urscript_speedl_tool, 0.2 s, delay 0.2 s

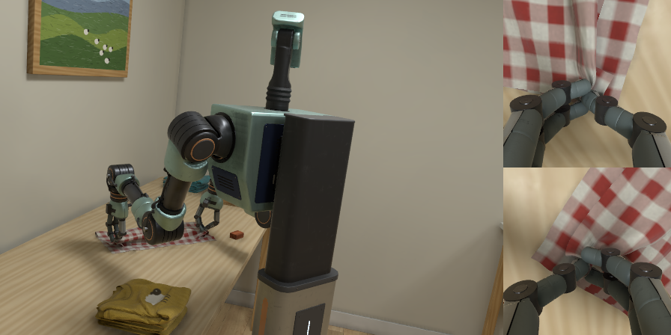R -114 607 1747, -18 98 -1, -96 -18 23, 0, tips 0 -7 143, 12 3 145, -12 4 144. L -393 606 1537, -4 99 14, 67 13 -74, 0, tips 0 3 143, 12 -5 145, -12 -5 145. Base. Camera 646, 2 19 98, 99 -12 0

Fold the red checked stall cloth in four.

speedl(in_tool([-0.014, 0.027, -0.045, 0.00, 0.00, -0.02]), a=5) # right
rq_move(255) # right
set_thumb([0.000, 0.000, 0.000]) # right
set_index([0.000, 0.000, 0.000]) # right
set_middle([0.000, 0.000, 0.000]) # right
speedl(in_tool([0.011, -0.036, -0.043, 0.04, 0.04, 0.04]), a=5) # left
rq_move(255) # left
set_thumb([0.000, 0.000, 0.000]) # left
set_index([0.000, 0.000, 0.000]) # left
set_middle([0.000, 0.000, 0.000]) # left
set_base([0.000, 0.000, 0.00])
